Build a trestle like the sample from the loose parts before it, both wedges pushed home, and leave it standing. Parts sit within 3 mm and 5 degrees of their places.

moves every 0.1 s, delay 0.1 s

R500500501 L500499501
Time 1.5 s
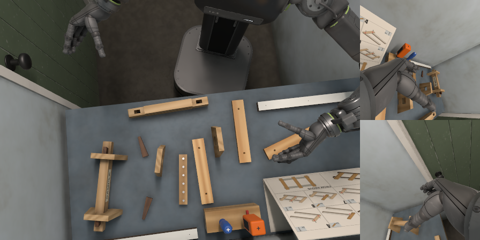C581 R443657321493540409405526519081t513490603i518589604m503590605r489590602l476588586e449630428 L566680268402514511505461592081t513510603i518411604m503411605r489410602l476412586e657705330

R500500501499500498500
R501503498497499492500
R502509494493499481500e487511500
R503515488487498467500e479519499
R506520482482498451500e471530498
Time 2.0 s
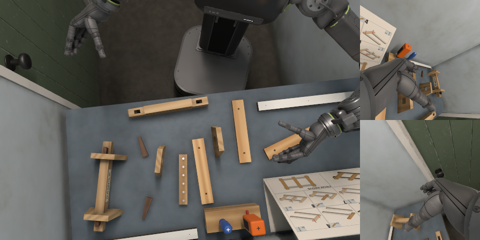C581 R443658319498536407409539517081t513490603i518589604m503590605r489590602l476588586e446634428 L566680268402514511505461592081t513510603i518411604m503411605r489410602l476412586e657705330

R510520476477498435500e463542495
R513516470474499420500e457553491
R513509465472502407500e455564485
R509502461473504395500e456573478
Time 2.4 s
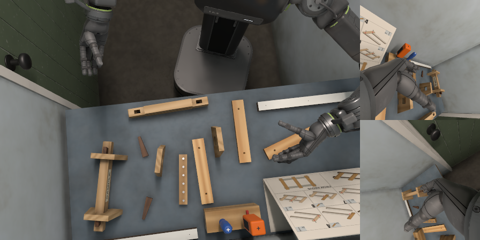C581 R447664312515509402451587501081t513490603i518589604m503590605r489590602l476588586e436644426 L566680268402514511505461592081t513510603i518411604m503411605r489410602l476412586e657705330

R500498458476506385500
R488499455479507378500
R476508452484508374500
R468524447490508374500
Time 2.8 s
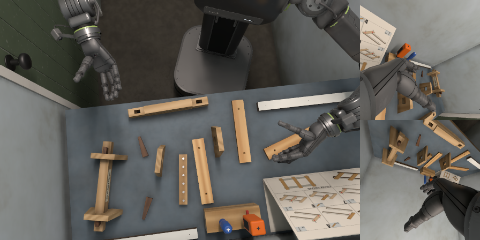C581 R447662298492471405568568473081t513490603i518589604m503590605r489590602l476588586e422670417 L566680268402514511505461592081t513510603i518411604m503411605r489410602l476412586e657705330

R468544444496507377500
R477564441501507383500e509581439
R491581443505508392500e518572440
R508590447509509404500e524560443
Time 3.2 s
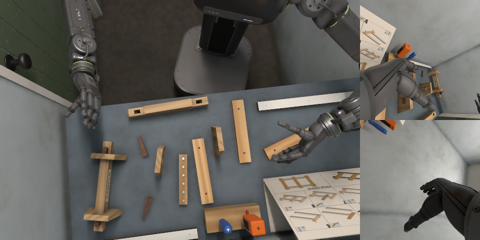C581 R435679277461513409562431463081t513490603i518589604m503590605r489590602l476588586e422705394 L566680268402514511505461592081t513510603i518411604m503411605r489410602l476412586e657704330

R523590455512509417500e527551448
R533583464513509431500e527540455
R537570474513508446500e525531463
R533553482511506461500e521522472
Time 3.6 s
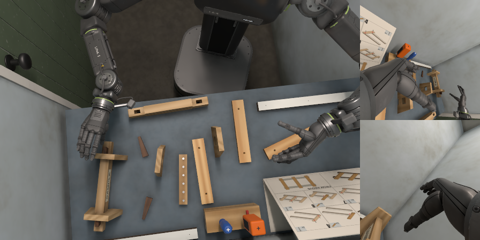C581 R443709261486553417478416450081t513490603i518589604m503590605r489590602l476588586e430720379 L566680268402514511505461592081t513510603i518411604m503411605r489410602l476412586e657704330

R524534490508504476500e515513481
R513517496505502488500
hold
R502501501
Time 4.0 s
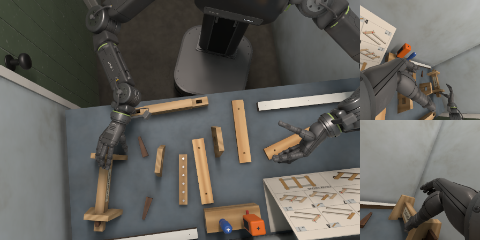C581 R450721258498563422454430445081t513490603i518589604m503590605r489590602l476588586e434723375 L566680268402514511505461592081t513510603i518411604m503411605r489410602l476412586e657704330

hold
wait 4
R500498502
hold
hold
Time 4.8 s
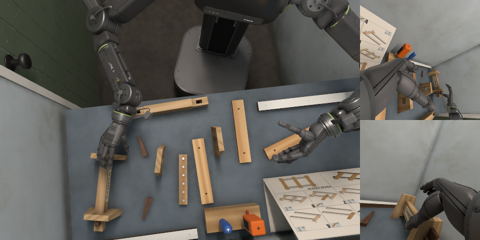C581 R451721258499563423454431444081t513490603i518589604m503590605r489590602l476588586e434723374 L566680268402514511505461592081t513510603i518411604m503411605r489410602l476412586e657704330

hold
L497501506497504499500t500498501i500502501m500502500r500502500l500501501
L494502511494507497500t500493501i500507501m500508500r500508500l500506503
L489507518492511496500t500489501i500512501m500512500r500512500l500509504
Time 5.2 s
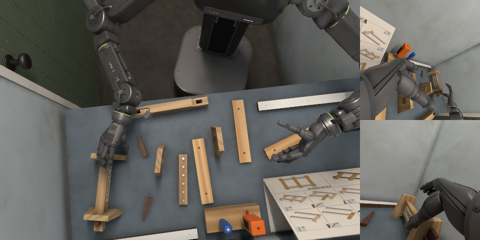C581 R451721258499563423454431444081t513490603i518589604m503590605r489590602l476588586e434723374 L566680269402515513506463592081t513509604i518412605m503412605r489411602l476413586e657704330

L486511522491513495500t500488500i500512500m500512500r500512500
L483516526490514495500t500493500i500504500m500503500r500505500l500504502
L482518528489514495500t500490500i500504500m500503500r500506500l501505502
L482520529489514495500t500497500i500502500m500502500r500502500l501505502
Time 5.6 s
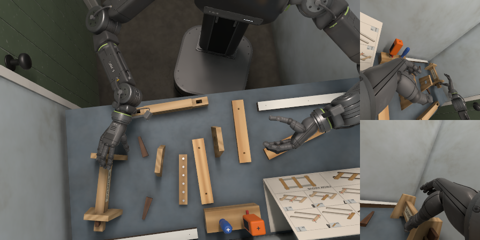C581 R451721258499563423454431444081t513490603i518589604m503590605r489590602l476588586e434723374 L561685276406522525518472594060t513496604i518424606m503423605r490424602l476421590e657706330

L481521530489515495500t500498500i500504500m500505500r500504500
L481522530489515495500t500492500i500503500m500502500r500502500
L481522530489515495500t501481498i500508500m500504500
L481522530490514495500t500502500i500501500m500502500
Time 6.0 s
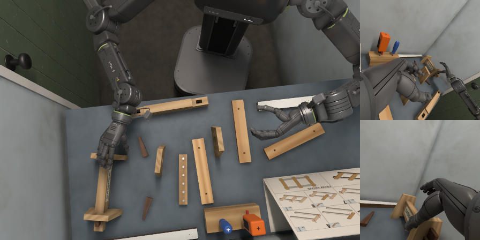C581 R451721258499563423454431444081t513490603i518589604m503590605r489590602l476588586e434723374 L554693288414533538535484592043t513485604i518430606m503427605r490428602l477426592e655711330

L481522530490514495500i500498500m500501500
L482522529490514495500
L483520527490514495500
L486516522490513495500
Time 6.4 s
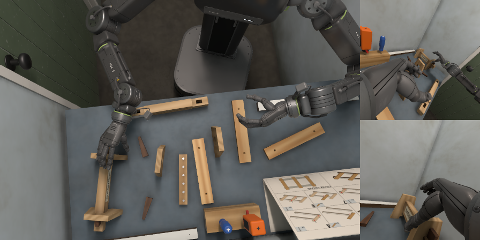C581 R451721258499563423453431444081t513490603i518589604m503590605r489590602l476588586e434723374 L548701297423543547549492587051t513493605i518429606m503428605r490428602l477426592e652715330

L490512516492511496500
L494506510495507497500
hold
hold
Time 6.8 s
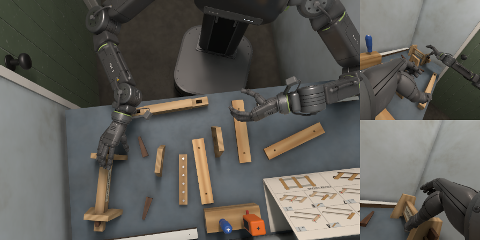C581 R451721258499563423453431444081t513490603i518589604m503590605r489590602l476588586e434723374 L545705302430549551557496582052t513493605i518428606m503428605r490428602l477426592e650717328

L500500502
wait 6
R500498501 L500498502
R500494501e500496500 L500494502e500495499
R500488501e500489500 L501487501e500488499
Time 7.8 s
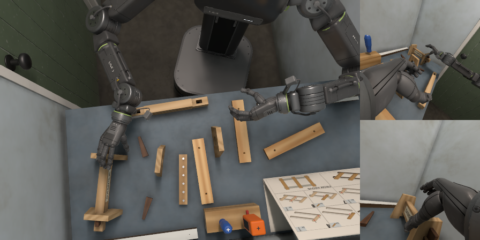C581 R451721258499563423453431444081t513490603i518589604m503590605r489590602l476588586e434723374 L545705302430549551557496582052t513493605i518428606m503428605r490428602l477426592e650717328

R500480501e500482500 L501480501e500481500
R500474502e500476499 L501474501e499476499
R500468502e500473499 L500469501e498473498
R500468501e500471499 L500468501e498472498
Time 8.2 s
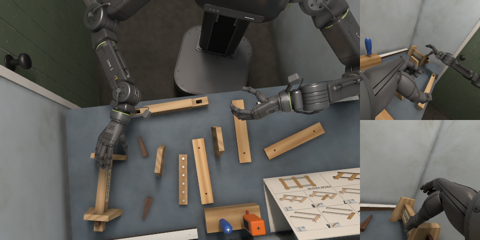C581 R451714258499563423453431444081t513490603i518589604m503590605r489590602l476588586e434716374 L545698302430549551557496582052t513493605i518428606m503428605r490428602l477426592e650709327

R500468501e500471498 L500469501e499472498
R501472501e500473499 L500472501e499474499
R501473501e500474499 L500473501e499474500
R501473501e501474499 L500473501e499474500
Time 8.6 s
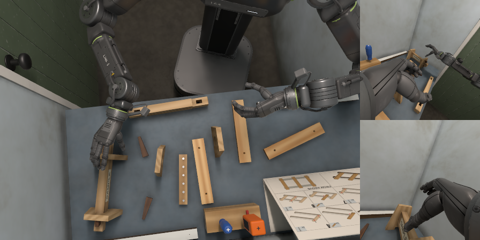C581 R451705258499563423453431444081t513490603i518589604m503590605r489590602l476588586e434708374 L545688302430549551557496582052t513493605i518428606m503428605r490428602l477426592e650701327

R500473501e501473499 L501473501e500473500
R500472501e500473499 L501473501e500473500
R500472501e500473499 L501472501e499474499
R500472501e500474499 L500472501e499474499
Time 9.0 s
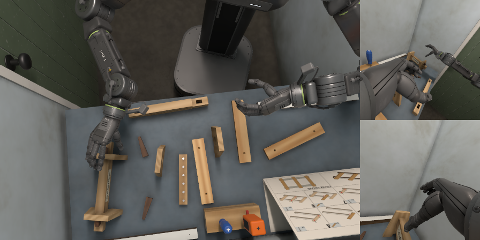C581 R451695258499563423453431444081t513490603i518589604m503590605r489590602l476588586e434697374 L545678302430549551557496582052t513493605i518428606m503428605r490428602l477426592e650690327

R500473501e501474499 L500473501e499475499
R500474501e501475499 L500475502e499475500
R501475501e501475499 L500475502e500475500
R501474501e501475499 L500474502e499475500
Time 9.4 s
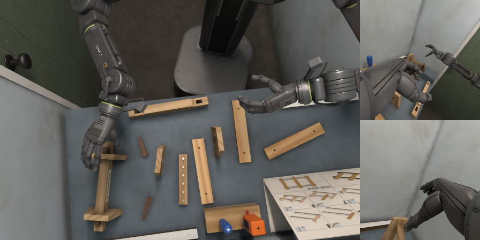C581 R451686258499563423453431444081t513490603i518589604m503590605r489590602l476588586e434688374 L545669302430549551557496582052t513493605i518428606m503428605r490428602l477426592e650681327

R501473501e501474499 L500473501e499474500
R500474501e501474500 L501474501e500474501
R500479502e501476501 L501479501e501475502
R500485502e501483500 L501485501e500482502
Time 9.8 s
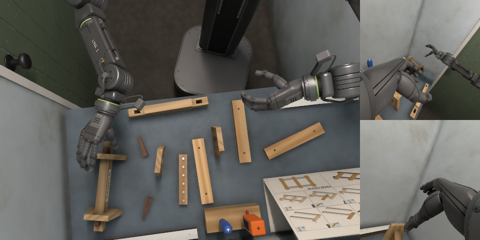C581 R451678258499563423454431444081t513490603i518589604m503590605r489590602l476588586e434681374 L545662302430549551557496582052t513493605i518428606m503428605r490428602l477426592e650674327

Re501491500
L500497501
hold
hold
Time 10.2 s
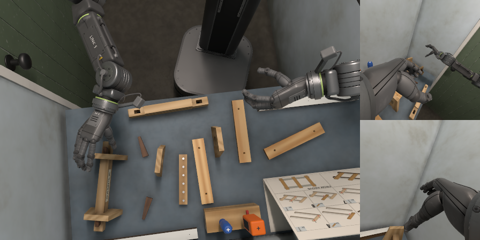C581 R451675258499563423454431444081t513490603i518589604m503590605r489590602l476588586e434677375 L545658302430550551557496582052t513493605i518428606m503428605r490428602l477426592e650670328

hold
hold
B504503493
B512509479
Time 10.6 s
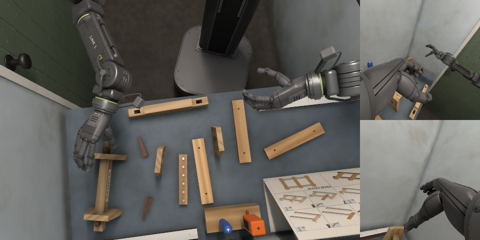C581 R451675258499563423453431444081t513490603i518589604m503590605r489590602l476588586e434677375 L545658302430550551557496582052t513493605i518428606m503428605r490428602l477426592e650670328

B521517461
B529523447
B535527438
B536527438
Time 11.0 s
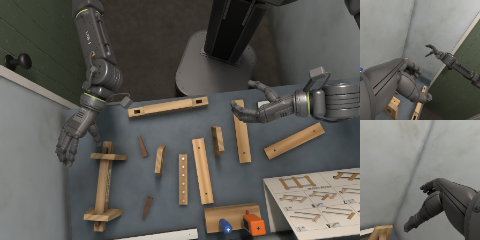C581 R438675261489563423447431451081t513490603i518589604m503590605r489590602l476588586e436677377 L537658292437550559567496574052t513493605i518428606m503428605r490428602l477426592e646670309

B532524444
B524518456
B514511473
hold
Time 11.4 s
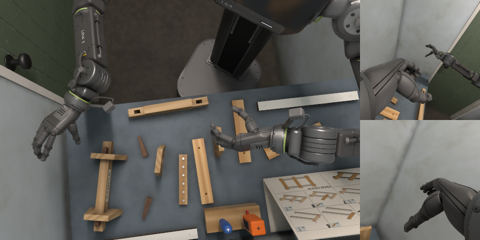C581 R423675264477564426440431459081t513490603i518589604m503590605r489590602l476588586e439677382 L525658279447549569578496563052t513493605i518428606m503428605r490428602l477426592e634670276

hold
hold
hold
hold
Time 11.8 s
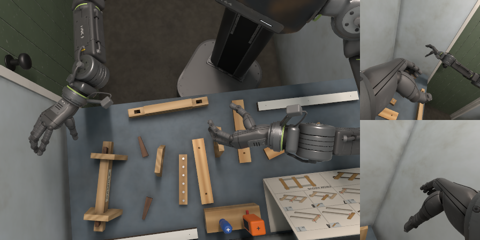C581 R423674266477563426440431460081t513490603i518589604m503590605r489590602l476588586e439677382 L526658282447550569578496563052t513493605i518428606m503428605r490428602l477426592e634670276

hold
hold
hold
R507501506504497503500t500501501i500499501m500498500r500498500l500499501 L502502501497503500500
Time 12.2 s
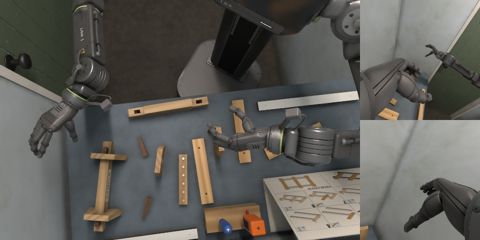C581 R423675265477563426440431460081t513490603i518589604m503590605r489590602l476588586e439677382 L525658281447549569578496563052t513493605i518428606m503428605r490428602l477426592e634670276

R513505508509494506500t500507501i500493501m500493500r500493500l500495503 L502506497495506499500
R522511512513492509500t500511501i500488501m500488500r500488500l500491504 L503514493493509499500
R529517515514491510500t500507501m500490500l500492504 L504521490492511499500
R535522519515490510500t500505500m500495500l500498501 L506528489490511498500
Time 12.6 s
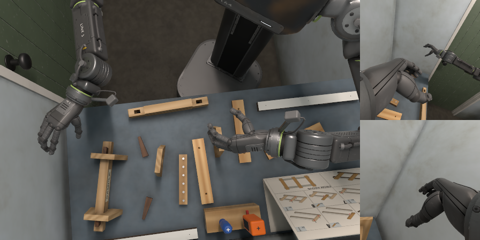C581 R427677268477569431448432449069t513498604i518578607m503580605r490580602l476581589e438675384 L526661279452554569582499557052t513493605i518428606m503428605r490428602l477426592e633671276

R538526521516490510500t500503500m500498500l500498501 L506533489490512498500
R539528523517490510500t500507500m500498500 L507536489490512498500
R540531523517489511500t500501500m500499500 L506538488490512498500
R541532523517489511500e499497507 L506540488490512498500
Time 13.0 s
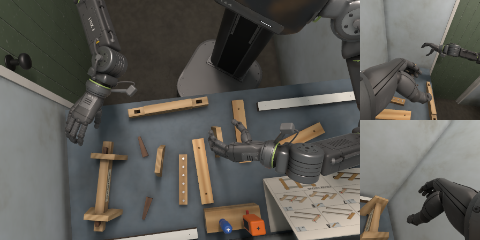C581 R440687275475578442462437432060t513504605i518577605m503576605r490578602l476578591e437673389 L528673275463562569589503545052t513493605i518428606m503428605r490428602l477426592e632674277

R542534523516489510500e500499504 L506541488489512498500
R543534523516490510500 L507542489490511499500
R543535523517490510500 L507542489490511499500
R543536523517489511500 L506542490490511498500
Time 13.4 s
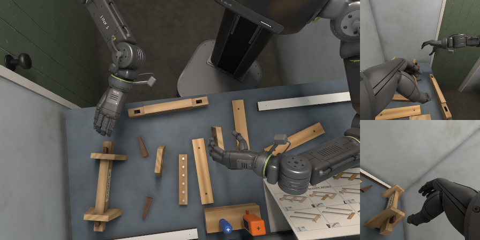C581 R454698283471584454479448417062t513502605i518577605m503576605r490578602l476578591e437673391 L531687270474571566595506532052t513493605i518428606m503428605r490428602l477426592e630677278

R542537523517489511500 L506542491490511498500
R542538524517489511500 L505543492490511498500
R541539524516490510500 L505543494491511498500
R541539523516490510500 L504542496491510498500
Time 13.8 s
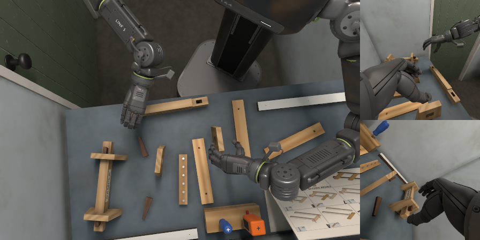C581 R468711291464587467496463407062t513502605i518577605m503576605r490578602l476578591e439677390 L533702267483578560598507519052t513493605i518428606m503428605r490428602l477426592e628681279

R540540522516490510500e512518486 L504541497492509499500
R539541522517489511500 L503536500493507499500
R536542521517489511500 L502530502495506499500
R533543520517490510500 L501521503496504499500
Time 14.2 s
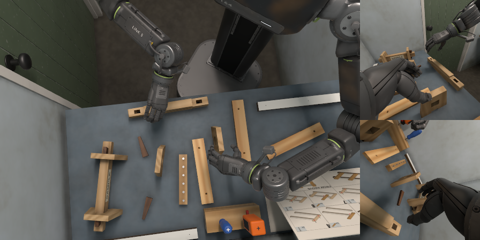C581 R481725299456587479511482402062t513502605i518577605m503576605r490578602l476578591e443683386 L534716266490583555599506508052t513493605i518428606m503428605r490428602l477426592e625684281

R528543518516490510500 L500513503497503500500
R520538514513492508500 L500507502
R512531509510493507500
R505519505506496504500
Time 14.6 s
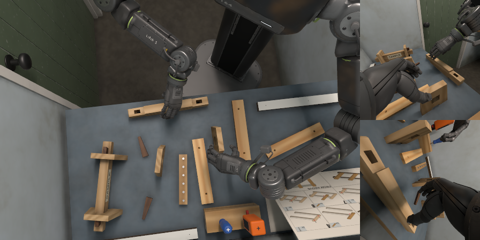C581 R489739305448585489523501403062t513502605i518577605m503576605r490578602l476578591e449690382 L534721266492585553600506504052t513493605i518428606m503428605r490428602l477426592e624686281

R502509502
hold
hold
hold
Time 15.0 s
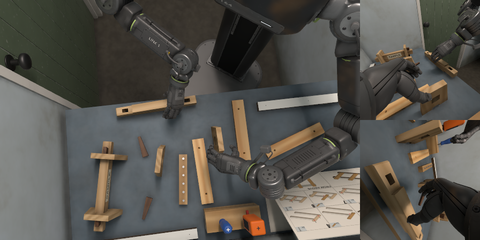C581 R490743305446584491525505403062t513502605i518577605m503576605r490578602l476578591e451692381 L534721266492585552600506504052t513493605i518428606m503428605r490428602l477426592e623686281

hold
R492497502 L501498500500500499500
R483495502e488488504 L500498499
R472495503 L500499499
R466497503 L499501500
